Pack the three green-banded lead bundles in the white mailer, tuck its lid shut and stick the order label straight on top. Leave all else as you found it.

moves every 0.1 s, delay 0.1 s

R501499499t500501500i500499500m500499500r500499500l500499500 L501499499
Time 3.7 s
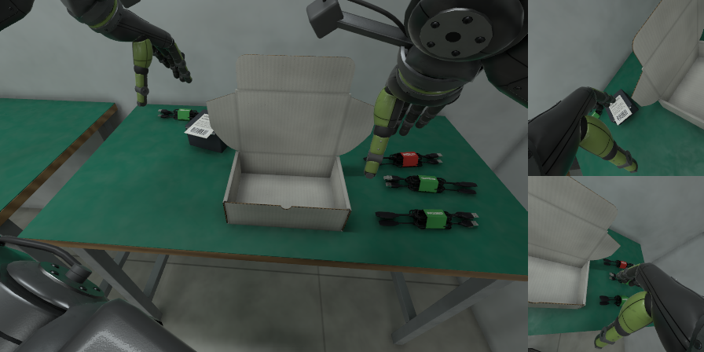C544 R546555322500600500548500588096t515488623i521606624m504606625r487607622l472604602e598537272 L454553367500600500452500412096t515512623i521394624m504394625r487393622l472396602e391531296 E529544

R510505502500497500500t500504501i500498501r500498500l500499501e510500493
R524514506501493500500t500511503i500495502m500496501r500496500l500498501e525501481
R536521509502490501500t500502501i500498501m500497500l500498502e534500471 L501498498
R542524510501488501500m500499500r500499500l500501500e536507468
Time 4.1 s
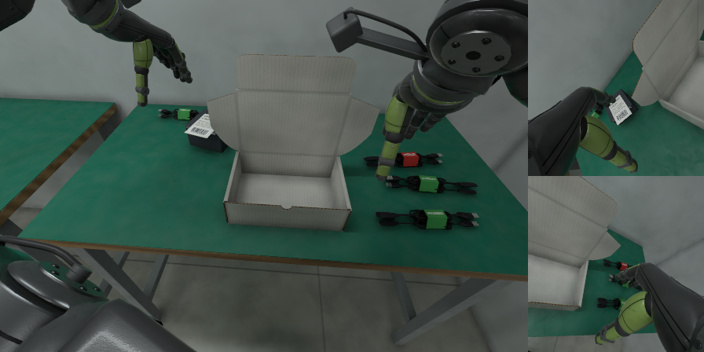C544 R553559324500600500542500591094t515494625i521602625m504604626r488603622l472603603e603537268 L454553367501600500452500412096t515512623i521394624m504394625r487393622l472396602e391530296 E529544

R542524509501488501500t500501500r500498500l500498501e531518472
R541525510501488501500t500515502i500494501m500498500r500497500l500497502e526525475
R541526510500488500500t500503500i500497500m500496500r500496500l500498501e522525476
R541527509500489500500t500500499i500497500m500496500r500496500l500498501e519522476
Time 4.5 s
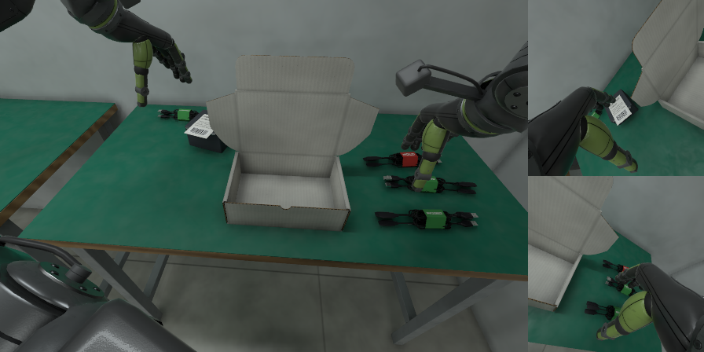C544 R570570329499600501525500597084t515501626i521598626m504602626r488601622l472600604e616544256 L454553367501600500452500412096t515512623i521394624m504394625r487393622l472396602e390531296 E529544

R540529508501490500500t500496498i500499499m500496500r500496500l500497501
R539530507501490499500t500498500i500501500m500500499r500496500l500497501
R536532507500491499500t500511501i500495501m500497500r500497500
R534534507500492499500t500503500i500496500m500495500r500497500l499500500
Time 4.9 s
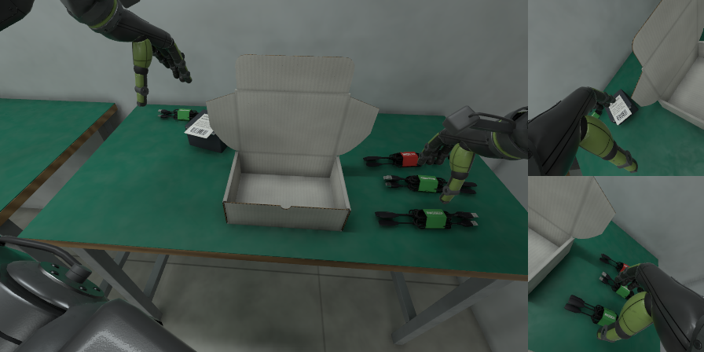C544 R586583333499600500509500600085t515498625i521598626m504599625r488596622l473593608e623553247 L454553367501600500452500412096t515512623i521394624m504394625r487393622l472396602e390531296 E529544

R530536506500493499500i500497499r500497500l499501500
R523537504501494500500t500498499i500500499m500495500
R515527501t500503500i500499500m500498500l500502499
R506512499500499500500t500512500i500495501m500497500
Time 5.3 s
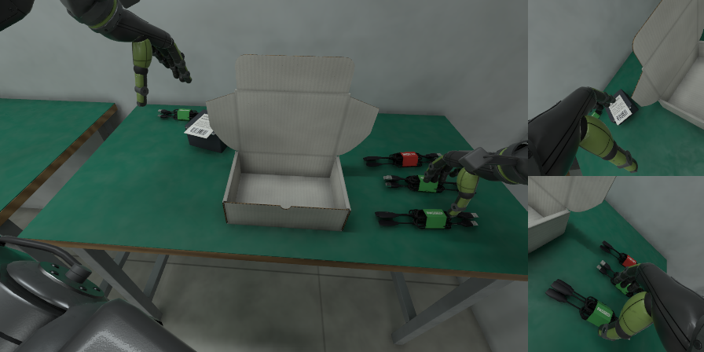C544 R598599336500600500500500600076t515502625i521594625m504593625r488593622l472593608e625561242 L454553367501600500452500412096t515512623i521394624m504394625r487393622l472396602e390531296 E529544

R501501499t500500499i500499500m500499500
Rt500496500
Rt500493500i500501499
hold
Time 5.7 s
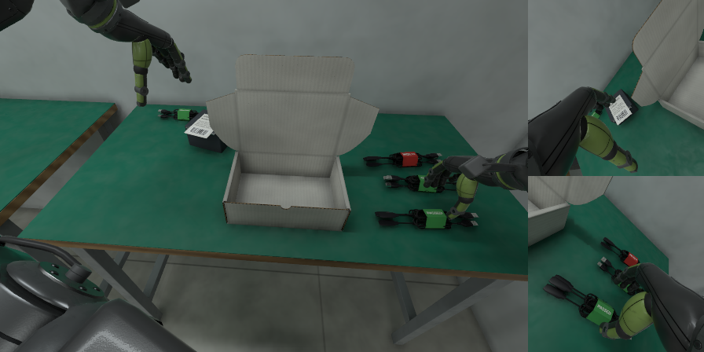C544 R599600336500600500499500600073t515504624i521592626m504591625r488592622l473591609e625563241 L454553367501600500452500412096t515512623i521394624m504394625r487393622l472396602e390531296 E529544

hold
R500497498
hold
hold
hold
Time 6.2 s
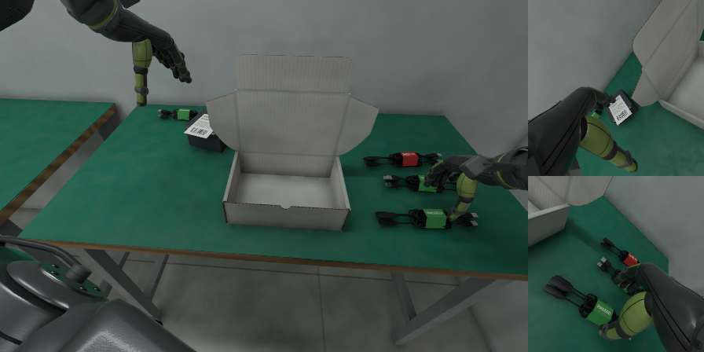C544 R598600336500600500499500600074t515502625i521591625m504591625r488592622l473591609e625563241 L454553367501600500452500412096t515512623i521394624m504394625r487393622l472396602e390531296 E529544

R499511497i500499500r500499500l499502499
R498522495t500506500i500495500m500498500r500496500l499500500
R499527496t500503500i500497500m500497500
R500524498t500509500i500494500m500497500r500496500l499500500e500508497
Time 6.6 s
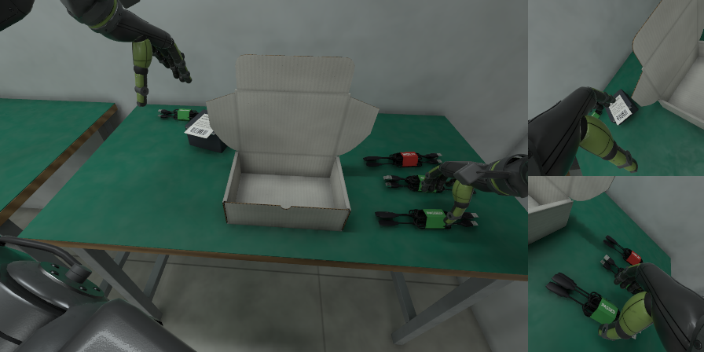C544 R598605335500600500499500600072t515503625i521590625m504591625r488591622l473589609e625565240 L454553367501600500452500412096t515512623i521394624m504394625r487393622l472396602e390531296 E529544

R500519498t500501500i500499500m500497500r500498500l500501500
R500511498t500509500i500495501
R500505498t500498500i500501500m500499500
hold
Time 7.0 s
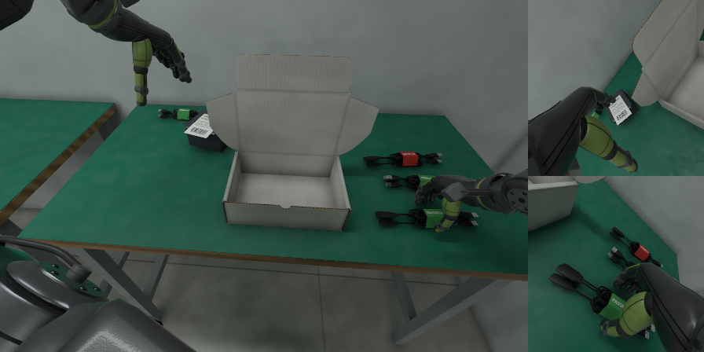C544 R598613334500600500499500600062t515509625i521585625m504587625r488588622l473589609e625568240 L454553367501600500452500412096t515512623i521394624m504394625r487393622l472396602e390531296 E529544

Ri500503500
R501499499
hold
R500500499
R500501499
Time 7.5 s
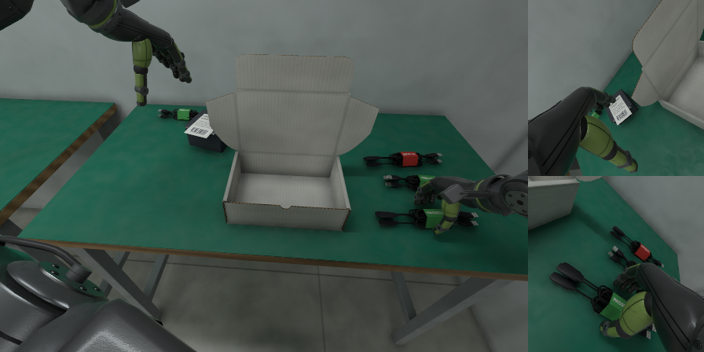C544 R598614334500600500499500600065t515507625i521587626m504587625r488588622l473589609e625568240 L454553367501600500452500412096t515512623i521394624m504394625r487393622l472396602e390531296 E529544

R500502499
R501503499
R501504499
R501504498
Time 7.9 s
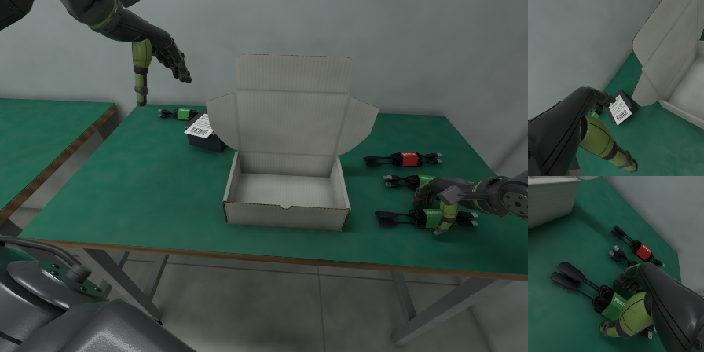C544 R598615335500600500499500600065t515507625i521587626m504587625r488588622l473589609e625569240 L454553367501600500452500412096t515512623i521394624m504394625r487393622l472396602e390531296 E529544

R500504498
R500504499
R500504499
R500504499
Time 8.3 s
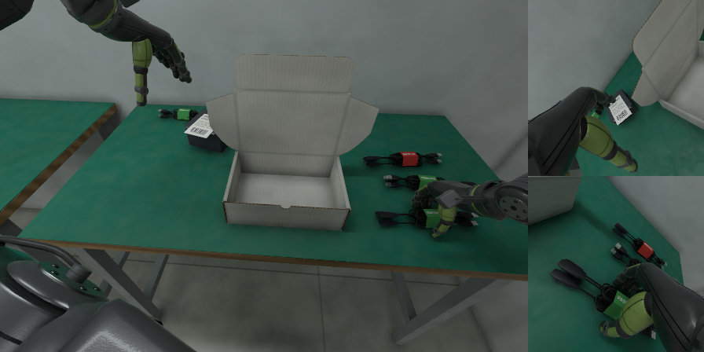C544 R598617335500600500499500600065t515507625i521587626m504587625r488588622l473589609e625570240 L454553367501600500452500412096t515512623i521394624m504394625r487393622l472396602e390531296 E529544

R500499499
hold
hold
hold
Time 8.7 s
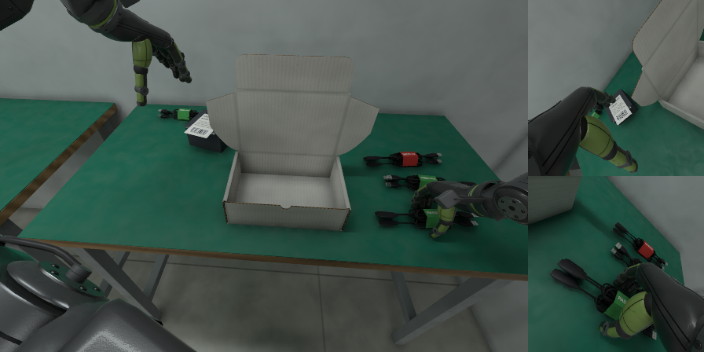C544 R598617335500600500499500600065t515507625i521587626m504587625r488588622l473589609e625570240 L454553367501600500452500412096t515512623i521394624m504394625r487393622l472396602e390531296 E529544

R501499498
hold
Rt500504500i500496500m500495500r500495500l500497500
Rt500511500i500489500m500488500r500488500l500489500
Ri500489500m500488500r500488500l500489500
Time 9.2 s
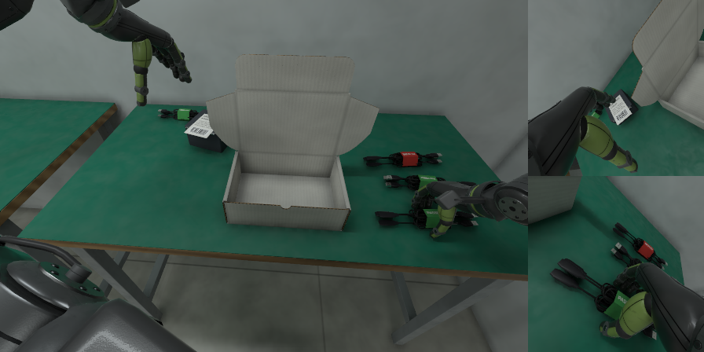C544 R598617335500600500499500600064t515507625i521587626m504586625r488587622l473588609e625570239 L454553367501600500452500412096t515512623i521394624m504394625r487393622l472396602e390531296 E529544

Rt500510500i500488500m500488500r500488500l500490500
Rt500502500i500492500m500499500r500495500l500494500
Rt501509498i500496499m500499499r500499500l500497500
Rt501521496i500493498m500498499r500498499
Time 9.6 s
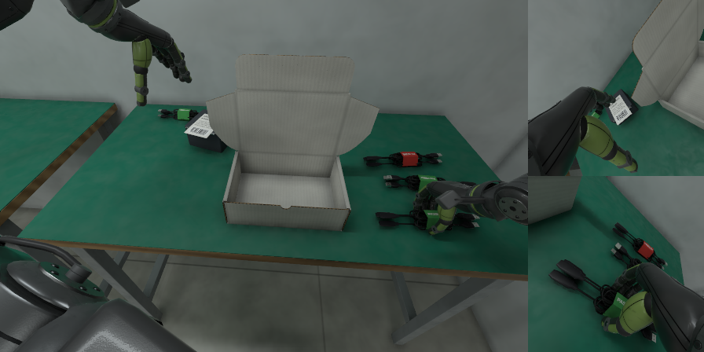C544 R598617335500600500499500600046t515514625i521575626m504575626r488574622l473575610e625570239 L454553367501600500452500412096t515512623i521394624m504394625r487393622l472396602e390531296 E529544

Rt502530493i500488497m500494498r500497499
Rm500493498
R500499499t501529493i499483497m500490498l500497500
hold
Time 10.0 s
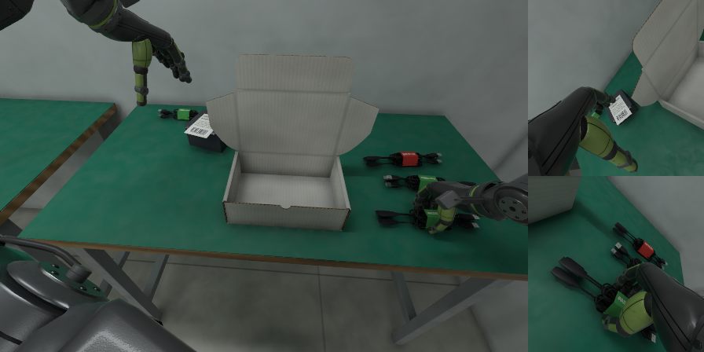C544 R598617335500600500499500600044t516517624i521576625m504576625r487575622l473574609e625570239 L454553367501600500452500412096t515512623i521394624m504394625r487393622l472396602e390531296 E529544

hold
hold
R500493498
R499484499
R494471501
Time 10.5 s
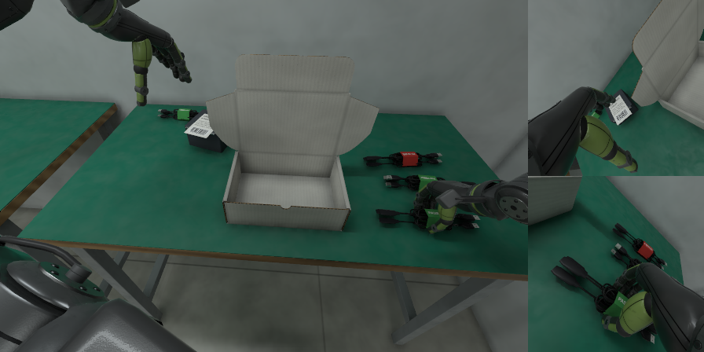C544 R597616334500600500499500600044t516517624i520576625m504576625r487574621l473571609e625570239 L454553367501600500452500412096t515512623i521394624m504394625r487393622l472396602e390531296 E529544

R486461503
R476458505501501500500t500529493
R468460507500502500500
R463465509500502500500
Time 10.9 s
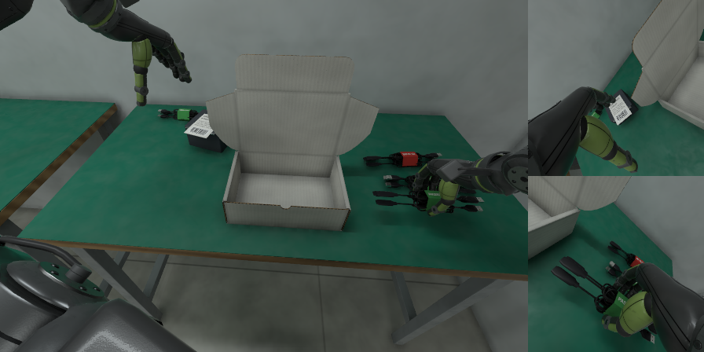C544 R590601336500600500500500600044t516517624i520576625m504575625r487574621l473571609e624564244 L453553367500600500452500412096t515512623i521394624m504394625r487393622l472396602e390531296 E529544

R460469510500502501500e484482529
R456476510e481483530
R454482509500501500500
R452489509500501500500t499529493i500484497
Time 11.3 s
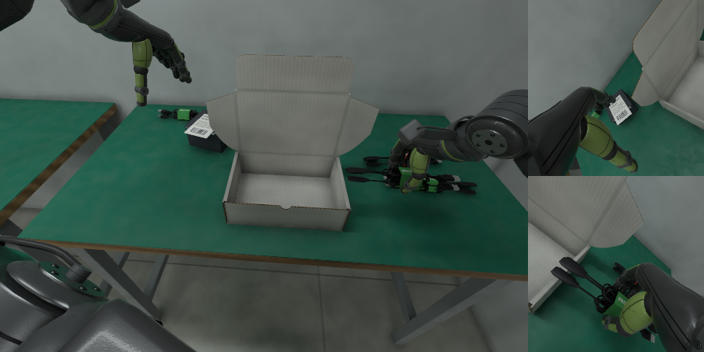C544 R572589341499600500503500600044t516517624i520575625m504575625r487574621l473571609e618557255 L454553367500600500452500412096t515512623i521394624m504394625r487393622l472396602e390531296 E529544

R451493510501502500500
R450496510
R450497510500501499500e467493529
R450500509500501499500e463492528
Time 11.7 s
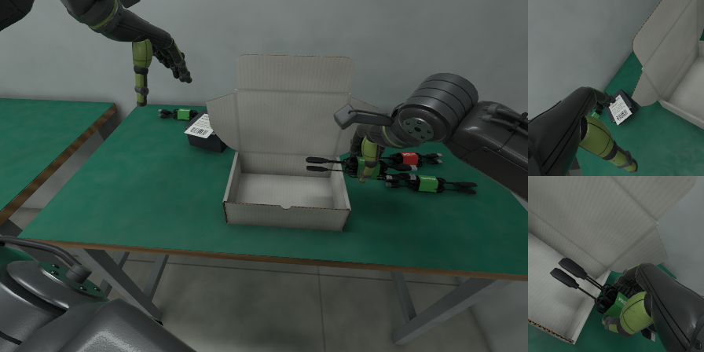C544 R551587346499600500505500600044t514517624i521575625m504576625r487575622l473571609e606555268 L454553367500600500452500412096t515512623i521394624m504394625r487393622l472396602e391531296 E529544

R450501509e463496525
R451503509501501500500e460499523
R452503509e460491520
R454503507e460482517
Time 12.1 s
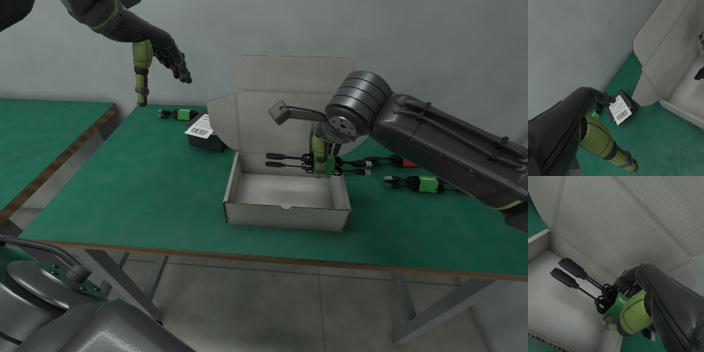C544 R529588351500600500507500600044t514517624i521575625m504576625r487575622l473571609e590553279 L454553367500600500452500412096t515512623i521394624m504394625r487393622l472396602e391530296 E529544

R460502506501501500500e463478513
R477501503e477488507
Re492495502
R502499499
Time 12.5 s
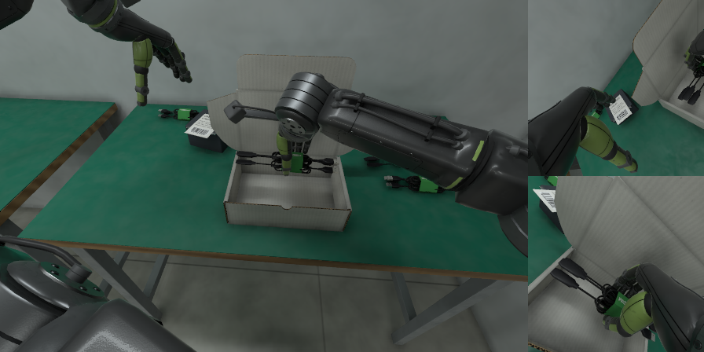C544 R516589353500600501508499600044t514517624i521575625m504576625r487575622l473571609e577546284 L454553367501600500452500412096t515512623i521394624m504394625r487393622l472396602e391530296 E529544

hold
hold
hold
R499504502503499500500
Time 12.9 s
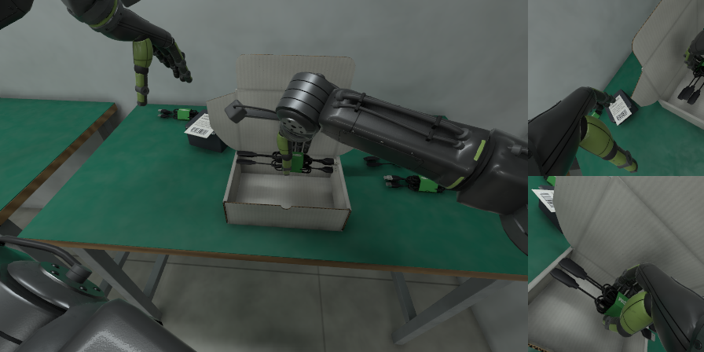C544 R516589353500600501508499600044t514517624i521575625m504576625r487575622l473571609e577546284 L454553367500600500452500412096t515512623i521394624m504394625r487393622l472396602e391530296 E529544

R500509505507498499500
R501516508510497499500
R501521510512497500500
R500525508510498500500
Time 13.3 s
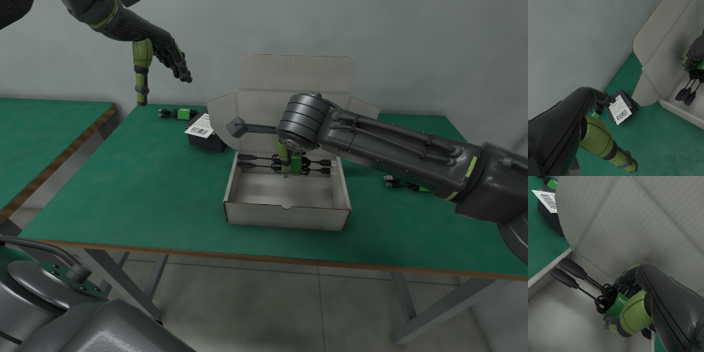C544 R516595357501599512505488599044t514517624i521575625m504576625r487575622l473571609e578549283 L454553367501600500452500412096t515512623i521394624m504394625r487393622l472396602e391530296 E529544

R500526505508499500500
R500524503506500500500e500526499
R501521502504500500500e499523499
R501518501e498517499
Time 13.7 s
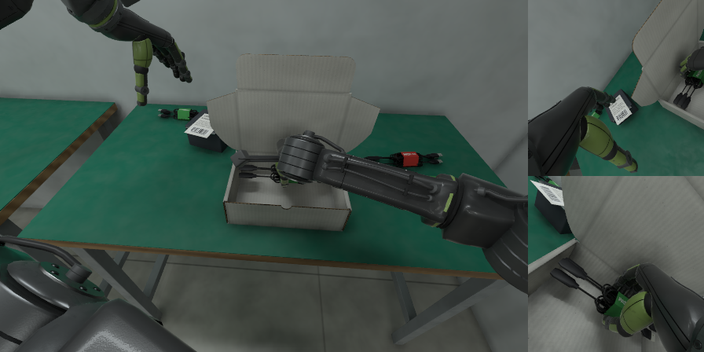C544 R516606360501598522503478597044t514517624i521575625m504576625r487575622l473571609e579558283 L454553367501600500452500412096t515512623i521394624m504394625r487393622l472396602e391530296 E529544

R501515500e497517499
R500512498t502529493e496518499
R500507498t501522495i500488498m501493498r500497500e497514499
R500503498t500508499i500496499m500497499r500499500
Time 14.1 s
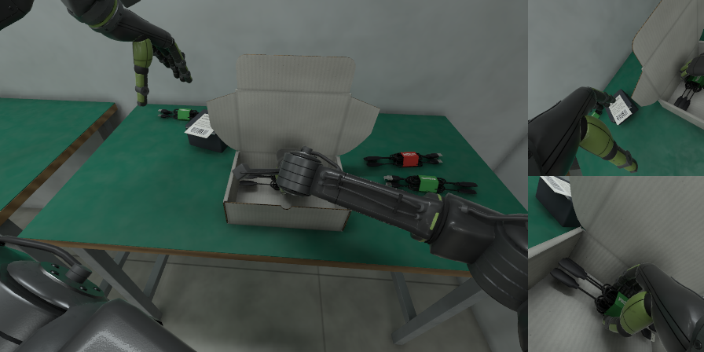C544 R516612360501597523503477597044t514517624i521575625m504576625r487575622l473571609e579566282 L454553367501600500452500412096t515512623i521394624m504394625r487393622l472396602e391530296 E529544

Rt500499500i500501500m500501500r500501500l500501500
R501498497t500497500i500503500m500503500r500503500l500503500
Rt500499500i500501500m500501500r500502500l500502500
R500499497t500498500i500503500m500503500r500503500l500504500
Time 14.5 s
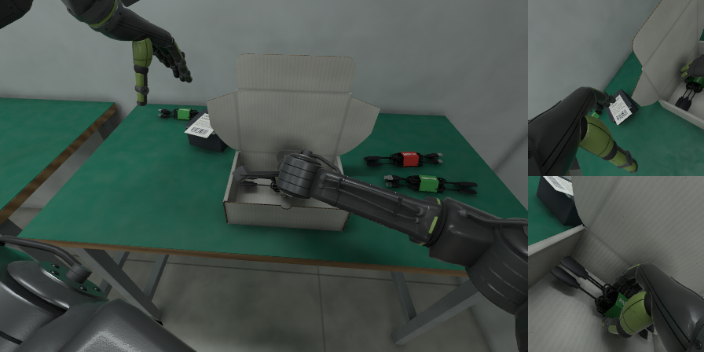C544 R516613360501597523503477597049t515514624i521578625m504578625r487577622l473573609e579568282 L454553367501600500452500412096t515512623i521394624m504394625r487393622l472396602e391530296 E529544

R500499496t500497500i500504500m500504500r500505500l500508500
Rl500508500
Rt500499500m500502500l500507500
R500499498
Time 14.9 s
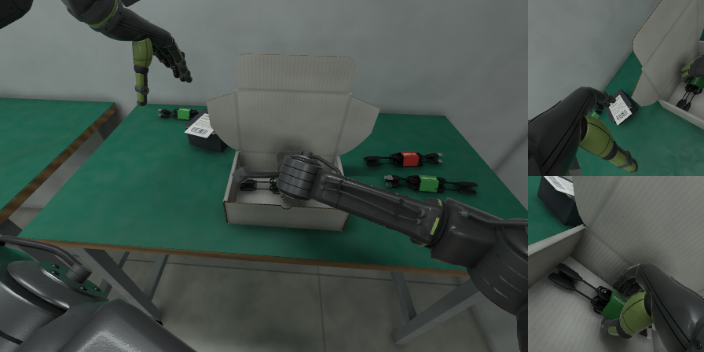C544 R516613359501597523503477597055t514511624i521581625m504582625r487581622l472581610e579568282 L454553367501600500452500412096t515512623i521394624m504394625r487393622l472396602e391530296 E529544

hold
Rt501501500
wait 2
R500490499
R500479498499500500500
R500466495496500500500
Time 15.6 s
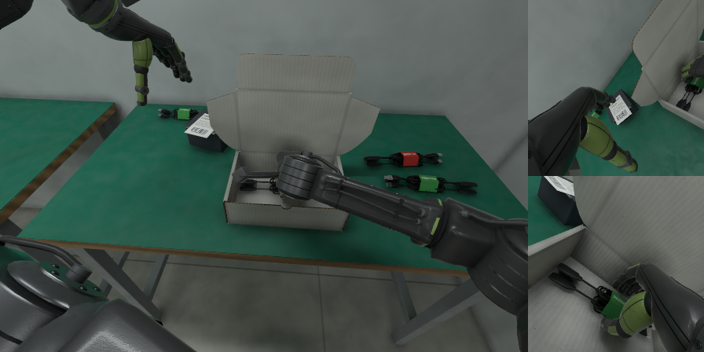C544 R516612359501597523503477597054t515512624i521582625m504582625r487582622l472584610e579567282 L454553367501600500452500412096t515512623i521394624m504394625r487393622l472396602e391530296 E529544

R502457492493500500500t500499500r500501500l500501500e500471503
R511455489493501500500e508460501
R524461488493501500500t500498500i500502500m500502500r500502500l500502500e519464493
R540476486e529481488
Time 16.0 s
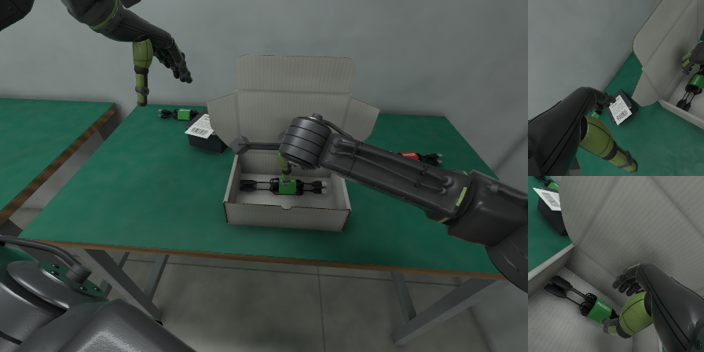C544 R517596356501599515504485599055t515512624i521582625m504582625r487582622l472585610e581556283 L454553367501600500452500412096t515512623i521394624m504394625r487393622l472396602e391531296 E529544

R551487486497500500500t500498500i500503500m500503500r500502500l500502500e540494480
R555495486498501501500e542500476
R555498487t500497500i500502500m500502500r500502500l500502500e540502474
R555498489499501500500t500498500
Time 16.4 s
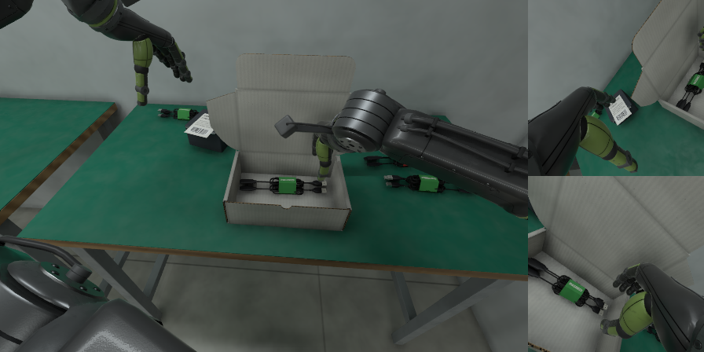C544 R537589350501599510505490599059t515510624i521584625m504584625r487584622l472587610e597550275 L454553367501600500452500412096t515512623i521394624m504394625r487393622l472396602e391530296 E529544

R556500493498501499500t500497500i500502500m500502500r500503500l500502499
R556501499497501500500
R556501505497502500500t500497500i500503500m500503500r500503500l500502499
R555503510498502500500t500498500i500502500
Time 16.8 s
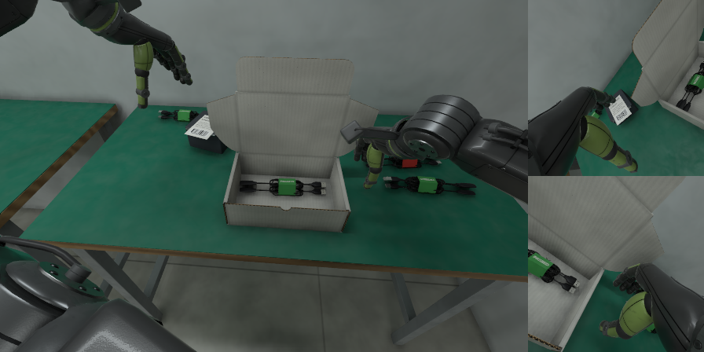C544 R561591348501600508506492600064t515507624i521586625m504586625r487587622l472589609e611553264 L454554367501600500452500412096t515512623i521394624m504394625r487393622l472396602e390532296 E529544

R555504513498502500500t500498500i500503500m500503500r500502500l501500500
R554505516
R554507517499501500500t500497500i500502500m500502500r500502500l501501500e501502500
R553509518498502500500t500498500l500501500e497501504
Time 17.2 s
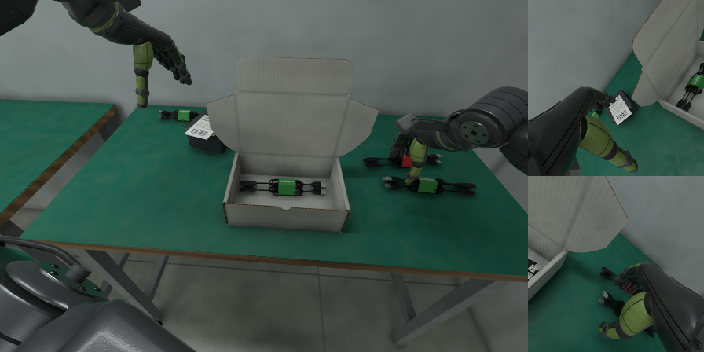C544 R584593354501600504509496600069t515505624i521589626m504589625r487589622l473590609e615555259 L454554367501600500452500412096t515512623i521394624m504394625r487393622l472396602e390532296 E529544

R551509518498502500500t500497500i500502500m500502500r500503500l500503499
R545515515
R536518512500501500500
R521514506
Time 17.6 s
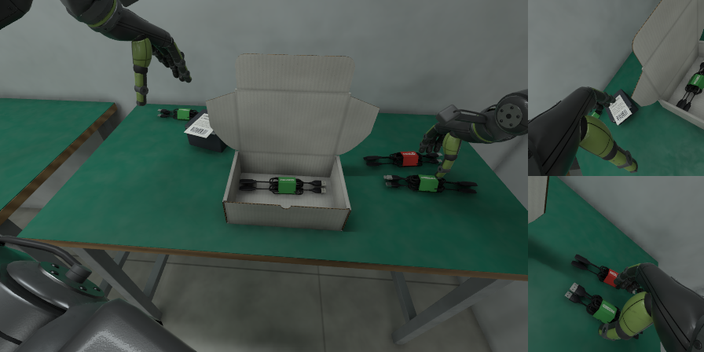C544 R605597361500600501510499599074t515502624i521591626m504591625r487592622l473592608e612555262 L454553367500600500452500412096t515512623i521394624m504394625r487393622l472396602e390531296 E529544

R507504501500501499500l500501500
hold
hold
R501510499t500501500r501499500l500499500
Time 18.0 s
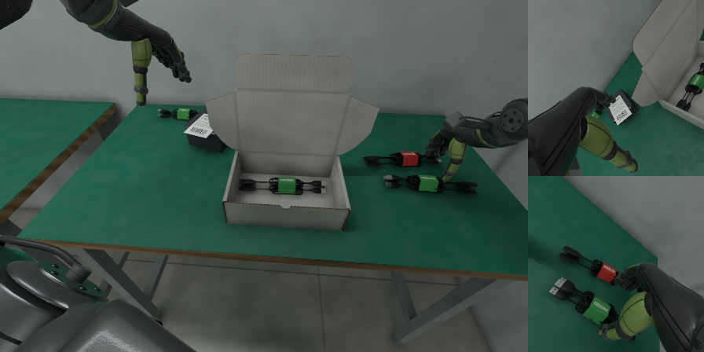C544 R610601363500600500511500599075t515502624i521592626m504592625r487593622l473594607e610557263 L454553367501600500452500412096t515512623i521394624m504394625r487393622l472396602e390531296 E529544

R500521499t500506500i500498500m500498500r501496500l500497501
R500526498t500503500i500497500m500497500
R500523498t500507500i500496500r500496500l499499500
R501521499t500502500i500497500m500497500l499500500
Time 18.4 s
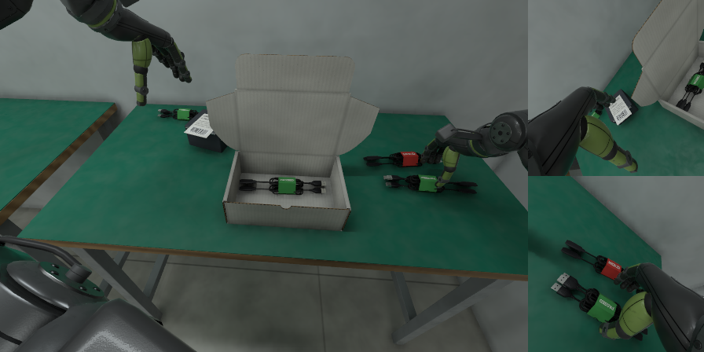C544 R610608363500600500511500599069t515505624i521590626m504590625r488589622l473589609e610561263 L454553367501600500452500412096t515512623i521394624m504394625r487393622l472396602e390531296 E529544

R500519499t500509500i500496500
R500513499t500500499i500500499m501500500
R500507499t500498500i500499500m500499500l499504499
R500502499i500501500m500499500
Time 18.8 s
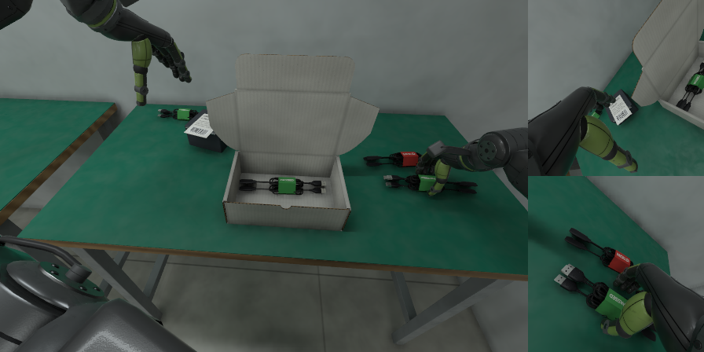C544 R611616363500600500512500599060t515511624i521586625m504588625r488588622l473587610e610565263 L454553367501600500452500412096t515512623i521394624m504394625r487393622l472396602e390531296 E529544

Rl500503499
Rl501500500
Rt500506500i500494500m500494500r500494500l500495500
Rt500512500i500488500m500488500r500488500l500488500
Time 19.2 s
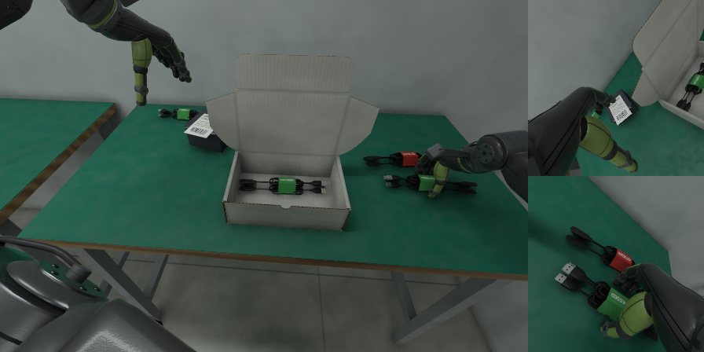C544 R610617363500600500512500599064t515507624i521587625m504587625r488587622l473590609e610566263 L454553367501600500452500412096t515512623i521394624m504394625r487393622l472396602e390531296 E529544

Ri500488500m500488500r500488500l500489500
Rt500511500i500488500m500488500r500488500l500490500
Rt500502500i500498500m500499500r500495500l500495500
Rt501515498i500494499m500498499
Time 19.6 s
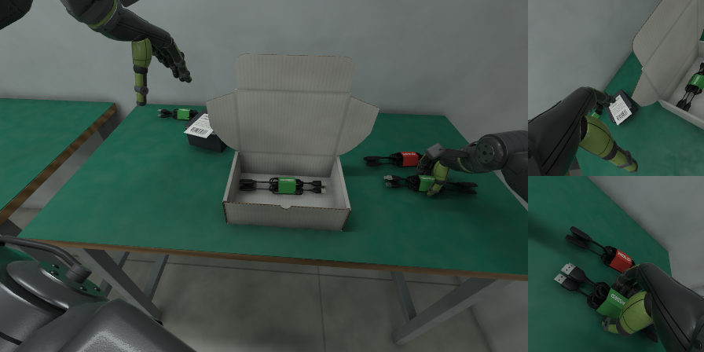C544 R610617363500600500512500599046t515514625i521575626m504575626r488574622l473576609e610566263 L454553367501600500452500412096t515512623i521394624m504394625r487393622l472396602e390531296 E529544

Rt502527494i499490498m500496498r500497499
Rt502530492i499487497m500493497r500496499
Rt502530492i500483496m500490497l500499500
Ri500482496m501489497l500497500
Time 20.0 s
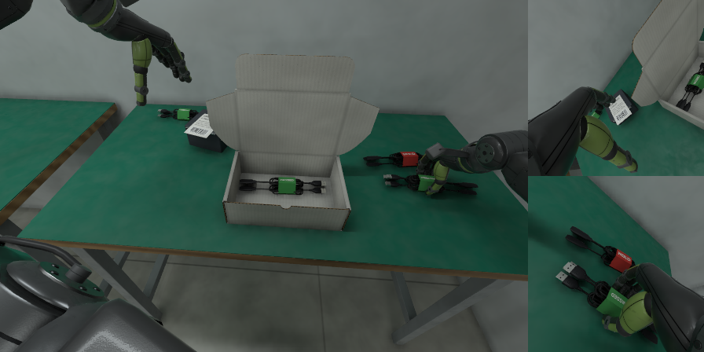C544 R610617363500600500511500599044t516518624i520577625m503576625r487574622l473574609e610566263 L454553367501600500452500412096t515512623i521394624m504394625r487393622l472396602e390531296 E529544

Rt501529493
Rm501490498
hold
R500499499
R500493499
R498484498e503488498
R489470494t500525494i500485497m500491498e507483496
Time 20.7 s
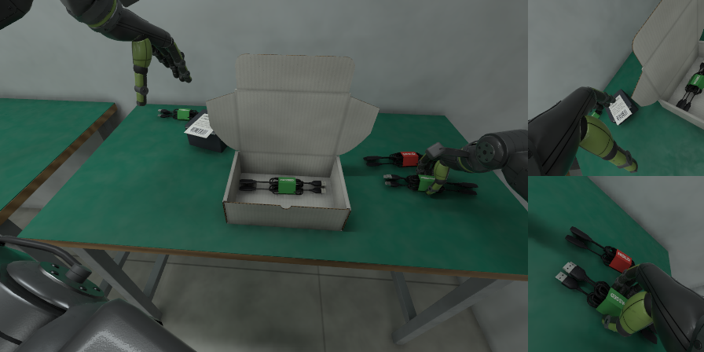C544 R610616363500600500512500599042t516518624i521575625m504575626r487573622l472571609e610565263 L454553367501600500452500412096t515512623i521394624m504394625r487393622l472396602e390531296 E529544

R478461490500499500500e508482494
R466461486e508482492
R459464484500499501500
R455469483
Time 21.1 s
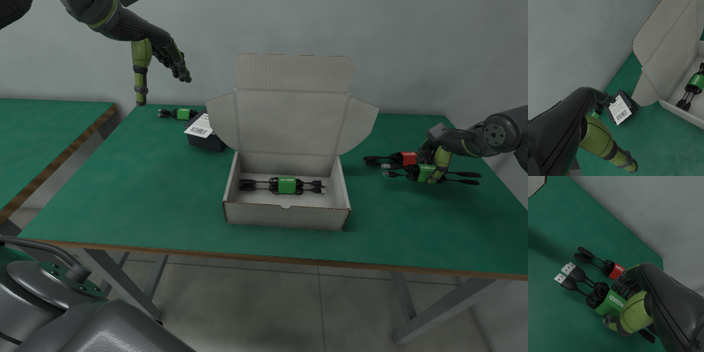C544 R601602360501600501511499599041t515519624i521575625m504575626r488572622l472571609e613558261 L454553367501600500452500412096t515512623i521394624m504394625r487393622l472396602e390531296 E529544

R453473483500499500500
R450478484
R448482485499499501500
R446487487499499501500e486489515
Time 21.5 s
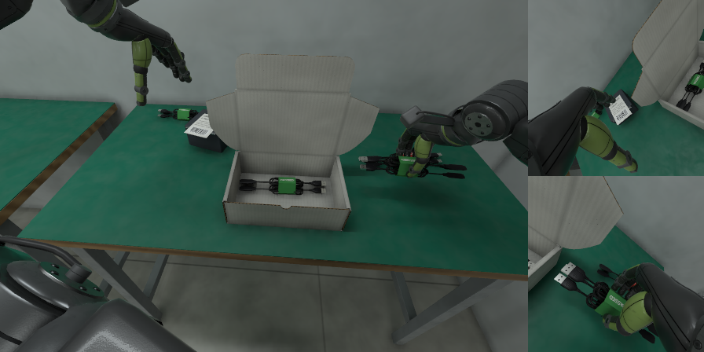C544 R581591353501600501510499600041t515519624i521575625m504575626r488572622l473571609e613552261 L454553367501600500452500412096t515512623i521394624m504394625r487393622l472396602e390531296 E529544

R445491490e482489518
R444495492500499500500e478491520
R443498494
R445499496
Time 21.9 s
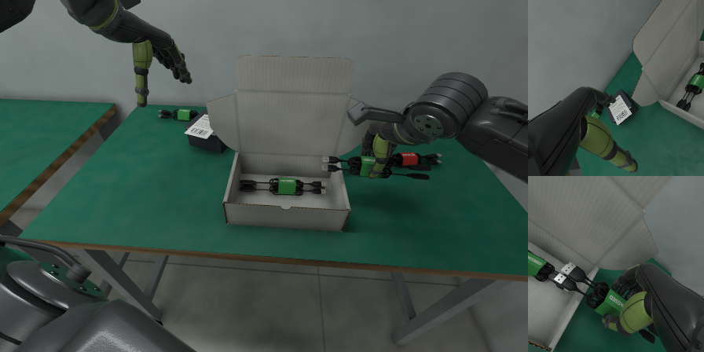C544 R557587349500600501509499600041t515519624i521575625m504575626r488572622l473571609e606548267 L454553367501600500452500412096t515512623i521394624m504394625r487393622l472396602e391531296 E529544

R444499497
R444501497500499500500
R445502498e461494521
R448503498e461484517
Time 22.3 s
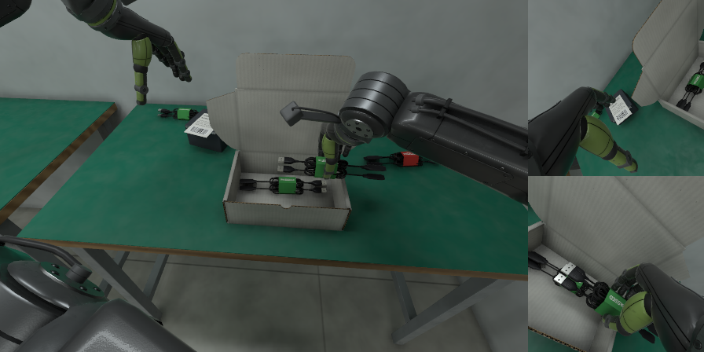C544 R533587348501600500508500600041t515519624i521575625m504575626r488572622l472571609e593547277 L454553367500600500452500412096t515512623i521394624m504394625r487393622l472396602e391530296 E529544

R456502497e467486512
R475501497
hold
R501499499t499524493
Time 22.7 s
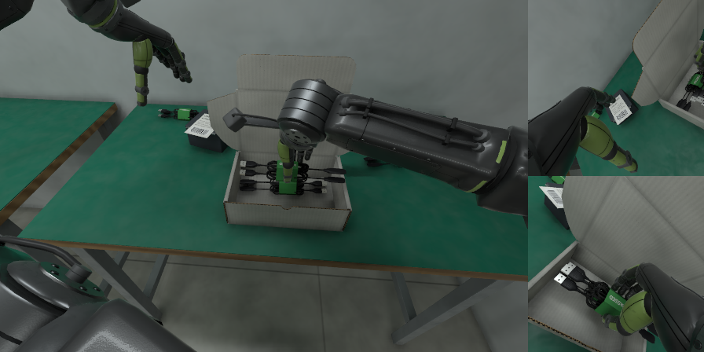C544 R516589347501600500508500600041t515519624i521575625m504575626r488572622l473571609e580543282 L454553367501600500452500412096t515512623i521394624m504394625r487393622l472396602e391530296 E529544

hold
R500499499500499501500
R499503498497498501500
R499509497493498500500
